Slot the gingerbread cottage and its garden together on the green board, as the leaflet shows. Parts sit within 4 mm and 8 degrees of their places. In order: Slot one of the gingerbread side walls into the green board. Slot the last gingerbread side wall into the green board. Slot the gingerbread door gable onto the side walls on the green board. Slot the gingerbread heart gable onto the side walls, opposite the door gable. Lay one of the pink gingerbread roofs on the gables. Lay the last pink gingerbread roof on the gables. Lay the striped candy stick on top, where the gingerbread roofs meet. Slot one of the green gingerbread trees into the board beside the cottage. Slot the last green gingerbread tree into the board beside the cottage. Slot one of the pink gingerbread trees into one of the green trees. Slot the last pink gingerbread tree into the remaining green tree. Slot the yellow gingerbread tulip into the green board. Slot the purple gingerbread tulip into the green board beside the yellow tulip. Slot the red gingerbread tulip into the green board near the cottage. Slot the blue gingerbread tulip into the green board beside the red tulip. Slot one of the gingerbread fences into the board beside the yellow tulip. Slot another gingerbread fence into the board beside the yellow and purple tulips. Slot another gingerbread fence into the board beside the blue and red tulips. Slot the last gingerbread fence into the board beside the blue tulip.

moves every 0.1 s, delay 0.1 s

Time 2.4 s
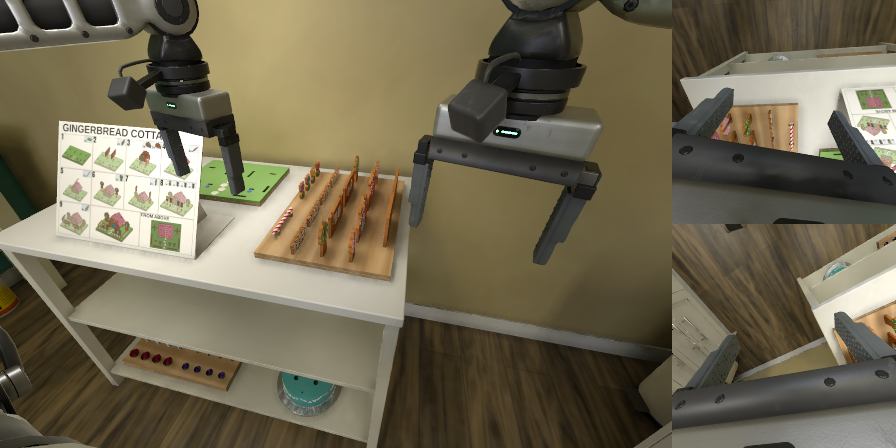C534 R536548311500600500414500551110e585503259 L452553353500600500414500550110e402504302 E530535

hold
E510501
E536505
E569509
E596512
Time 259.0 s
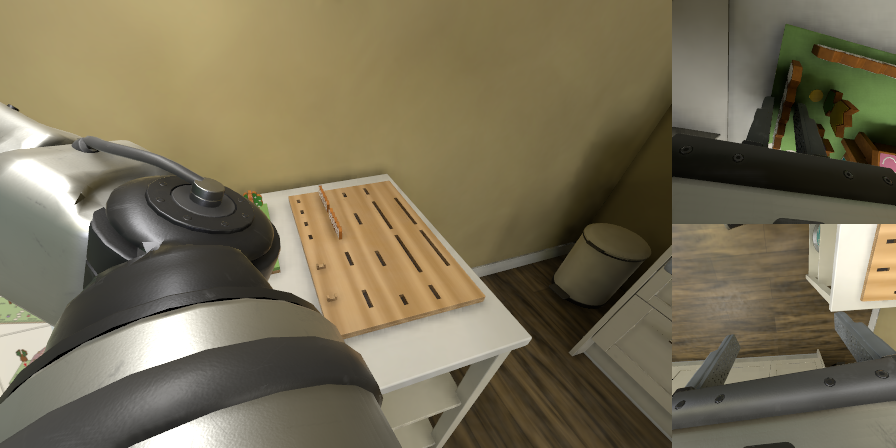C539 R577546277500600500457500590110e588502207 L410622353500600501472499596024e413512307 E564539

L500497500
L500486500
L503475501
L513468506
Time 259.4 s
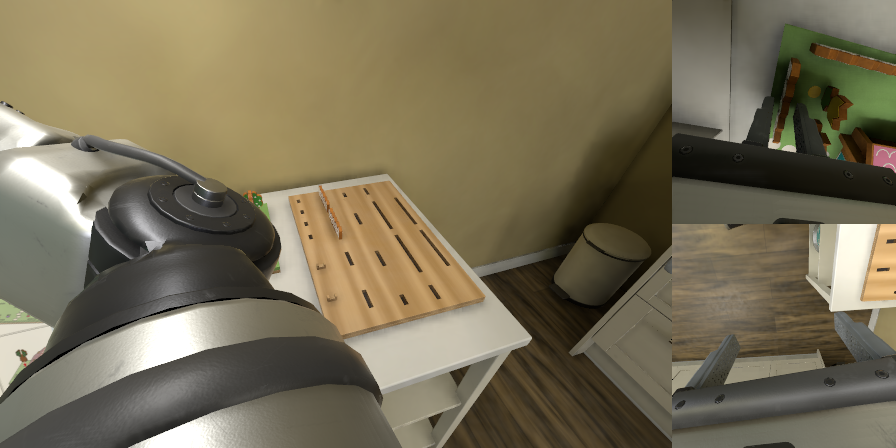C539 R577546277500600500457500590110e588502207 L410617353500600501472499596024e413508305 E564539

L521469511500502500500
L521481511500508501500
L519492511501514502500
L522498513502518502500
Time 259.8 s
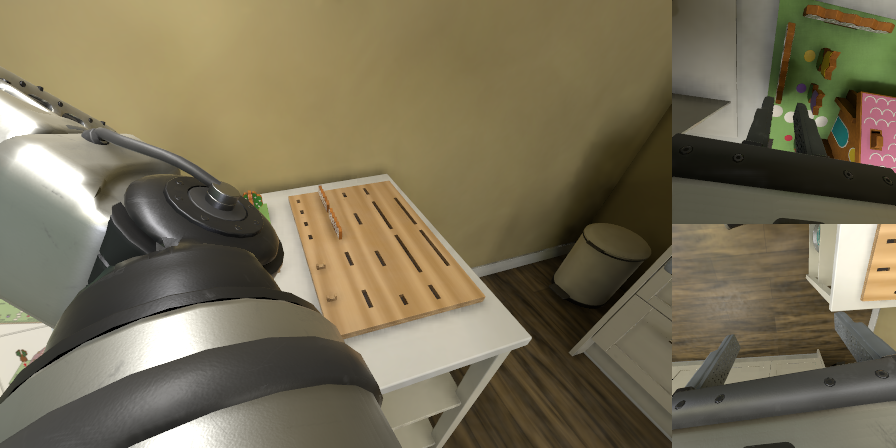C539 R577546277500600500457500590110e588502207 L419607358498600502483498599024e416502306 E564539

L527499515502519503500
L532499517501519503500
L536500519501519503500
L537500521502518503500
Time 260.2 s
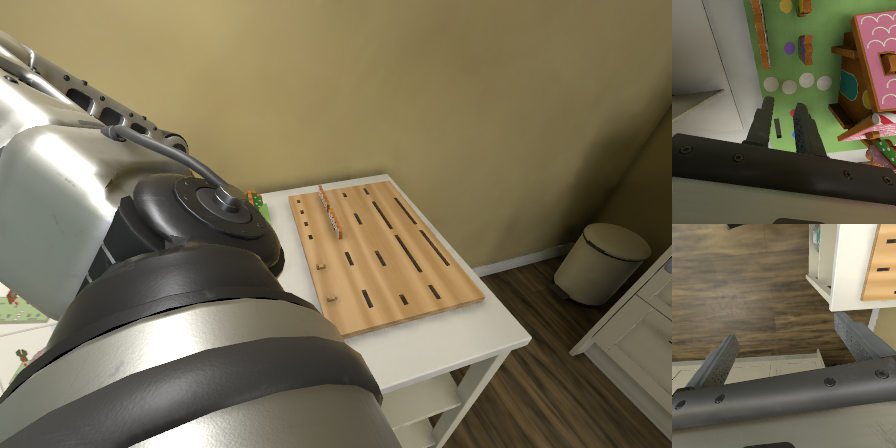C539 R577546277500600500457500590110e588502207 L433607365494600505512496599024e420502314 E564539

L537499520502518503500
L537499520502519503500
L537500520502519503500
L537500521502518503500
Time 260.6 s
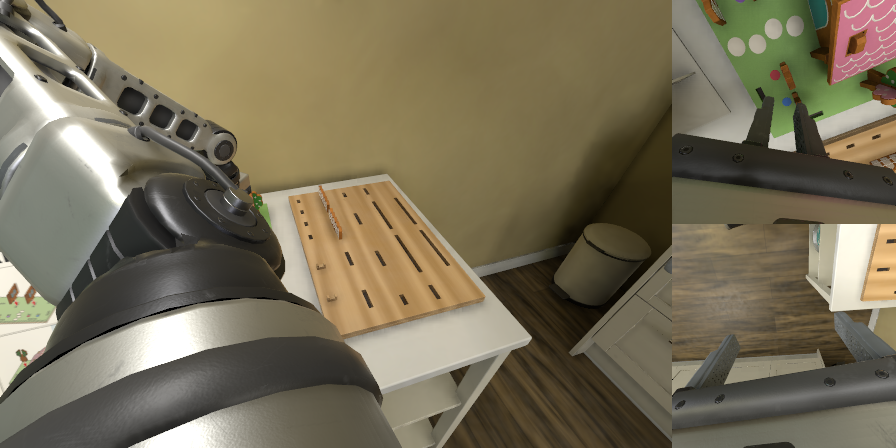C539 R577546277500600500457500590110e588502207 L449607374491599510540494591024e426504323 E564539

L537499521502518503500
L537499520502519503500
L537499520502519503500
L538499521501519503500
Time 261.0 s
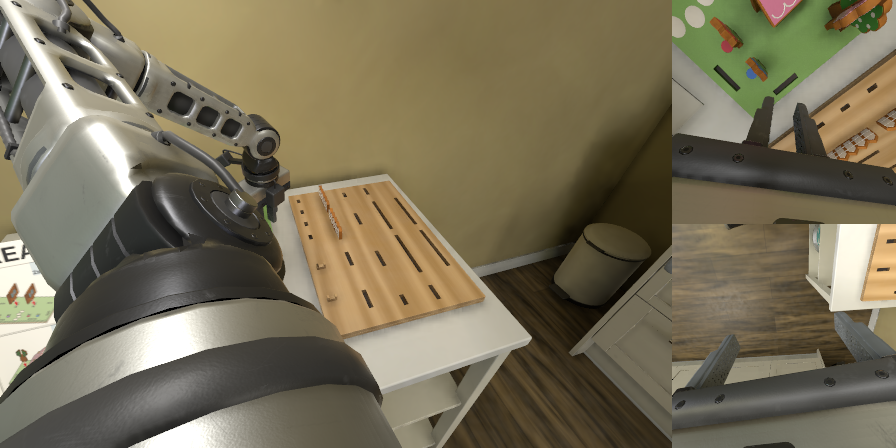C539 R577546277500600500457500590110e588502207 L466606383490598515565495576024e431510332 E564539

L538499521501518503500
L537500520502518502500
L536500519502519502500
L534500518502519503500
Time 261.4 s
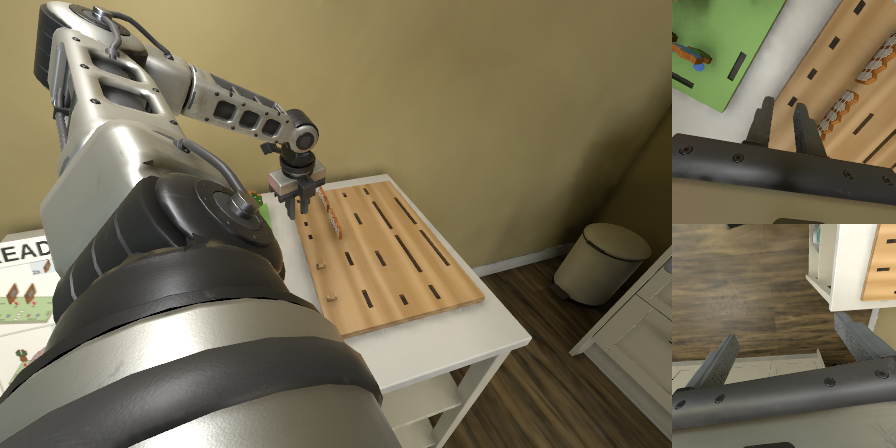C539 R577546277500600500457500590110e588502207 L482606392491598520584497554024e438519340 E564539

L530500516502518503500
L522501512502518503500
L518503510502516502500
L521509512501509501500
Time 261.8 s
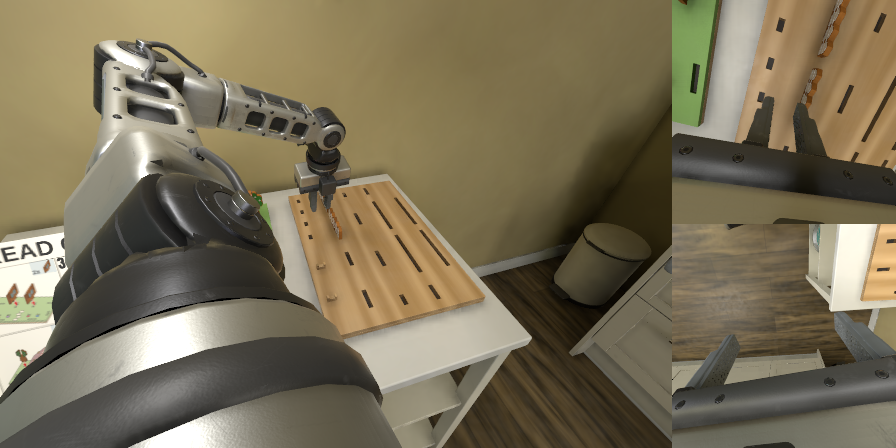C539 R577546277500600500457500590110e588502207 L493607398493597524595500530024e444526345 E564539

L523514512
L516515508501501500500
L506513503
L501507500500500500500
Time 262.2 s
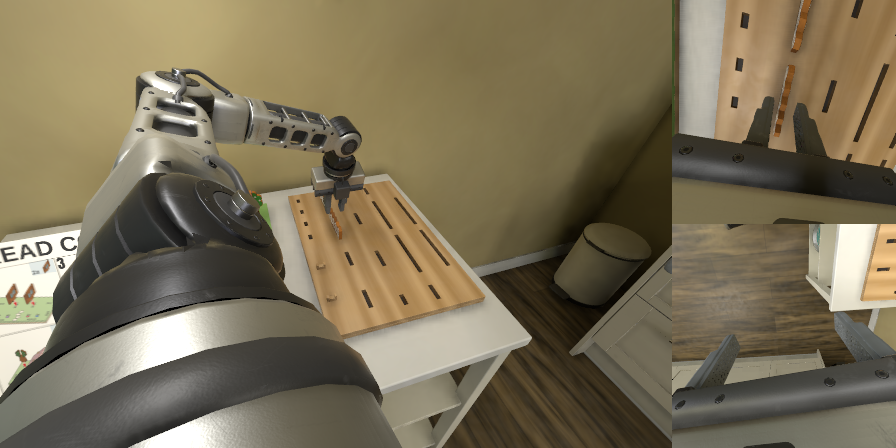C539 R577546277500600500457500590110e588502207 L500613401493597525596500527024e449534348 E564539

L500502500
hold
hold
L500506500
L501513500
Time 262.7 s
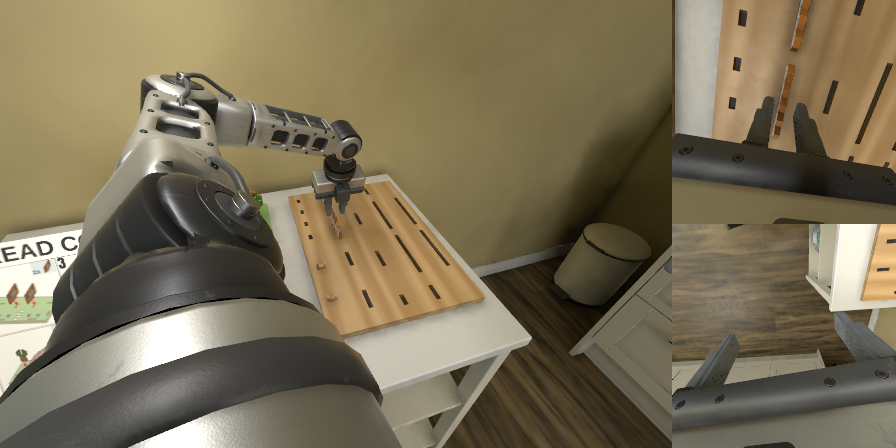C539 R577546277500600500457500590110e588502207 L500613401493597525596500527024e450534348 E564539

L501517500
L500517500
L500514500
L500510500
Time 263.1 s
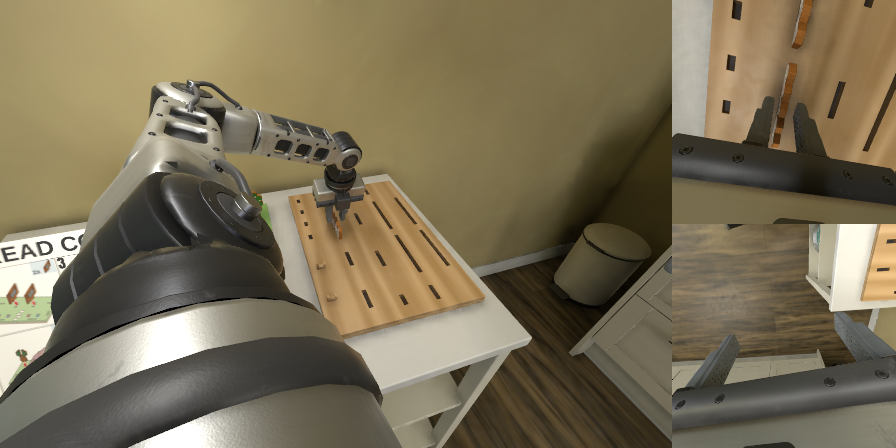C539 R577546277500600500457500590110e588502207 L500621401493597525596500527024e452537349 E564539

L500505500
hold
hold
L500500500500500500476
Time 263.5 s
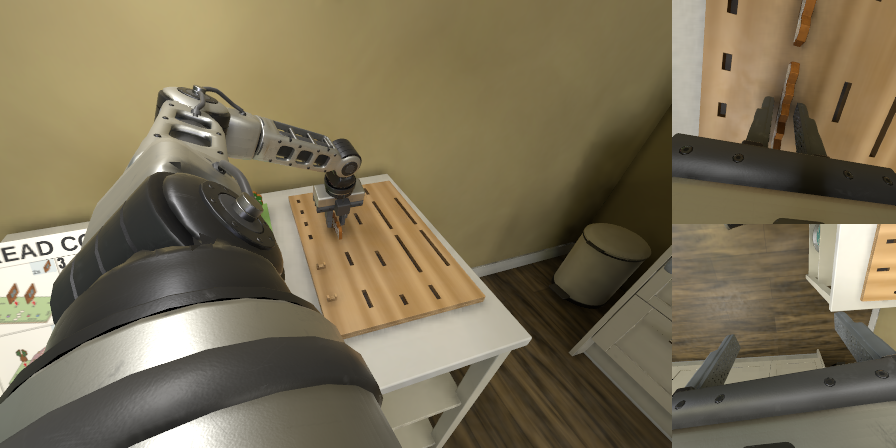C539 R577546277500600500457500590110e588502207 L500623401493597525596500527024e452538349 E564539

hold
hold
hold
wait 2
L500490500
